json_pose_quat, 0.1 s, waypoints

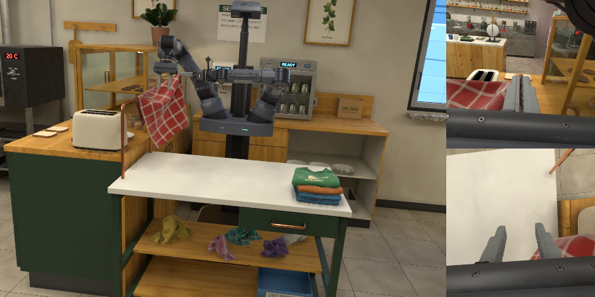R 616 -324 1208, 26 0 -97, 0 -100 0, 41. L 358 -294 1257, 0 -100 -3, -100 0 0, 3. Base. Camera 2503 196 1452, -96 -11 -27, -13 99 6
{"right": {"position": [0.616, -0.324, 1.208], "rotation": [0.002, -0.991, -0.002, -0.131], "gripper": 0.041}, "left": {"position": [0.358, -0.294, 1.257], "rotation": [0.493, 0.507, -0.509, 0.491], "gripper": 0.003}, "base": [0.000, 0.000, 0.000]}

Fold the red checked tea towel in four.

{"right": {"position": [0.616, -0.325, 1.208], "rotation": [0.002, -0.992, -0.007, -0.129]}, "left": {"position": [0.358, -0.295, 1.257], "rotation": [0.490, 0.510, -0.511, 0.489], "gripper": 0.006}, "base": [0.000, 0.025, 0.000]}
